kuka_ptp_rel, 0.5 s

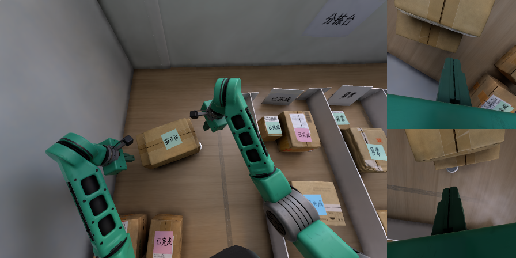R joints -2 -27 72 65 138 142 42, 433 -164 249, 0 22 -97, 100 -1 0, 0. L joints -2 -24 69 67 136 144 40, 437 164 250, 0 -22 -97, -100 1 0, 0. Torso joints 382. Base. Camera 250 -23 828, 33 -15 -93, -41 -91 0

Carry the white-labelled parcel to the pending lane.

R: PTP_REL {A1 -1.52, A2 5.84, A3 -10.14, A4 -1.20, A5 6.44, A6 -10.93, A7 9.71}
R: GRIP(0.1)
L: PTP_REL {A1 -0.61, A2 8.86, A3 -10.52, A4 -4.78, A5 7.08, A6 -10.84, A7 5.12}
